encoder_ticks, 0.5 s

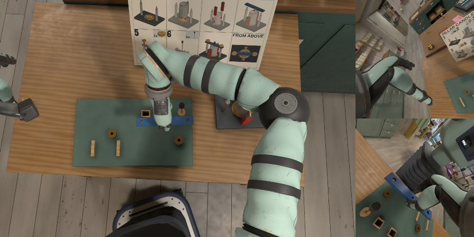R joints 77 55 -83 88 -92 110 26, 404 -199 1026, 1 1 -100, -95 31 -1, 8, tips 12 25 104, 13 54 105, 6 37 53. L joints 128 49 -87 95 123 -96 103, 467 30 1350, 0 0 -100, -100 0 0, 81, tips 13 10 103, 18 -89 104, 3 -90 105. Torso joints 358. Base. Camera 226 -174 1829, 21 -7 -98, -32 -95 0
2925,2669,1106,3044,996,3299,2344,8,12,25,104,13,54,105,6,37,53,3506,2602,1054,3132,3452,961,3222,81,13,10,103,18,-89,104,3,-90,105,358,0,0,2048

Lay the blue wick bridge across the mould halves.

2923,2859,1006,2986,950,3386,2033,0,14,40,99,15,39,100,6,37,53,3506,2602,1054,3131,3452,961,3222,81,13,10,103,18,-89,104,3,-90,105,358,0,0,2048
